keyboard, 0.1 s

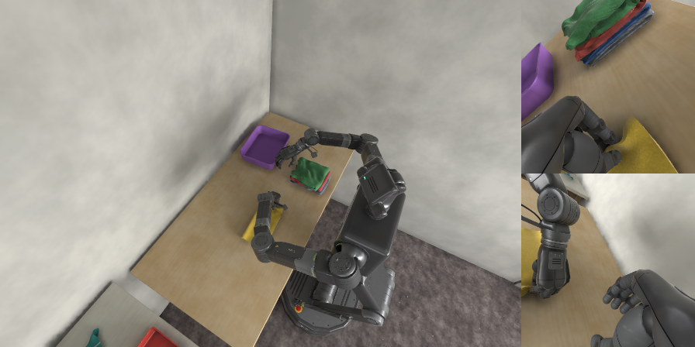R 136 1172 934, -16 99 -5, -95 -17 -27, 45, tips 15 17 124, 21 76 125, 4 76 125, -13 77 122, -27 79 109. L 82 1365 789, -3 100 -5, -45 -6 -89, 1, tips 15 -31 124, 21 -46 124, 5 -49 126, -12 -47 121, -28 -49 109. Base. Camera 1383, 0 80 60, 100 0 0

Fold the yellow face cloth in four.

L> d1 r5 s2 e1 x1
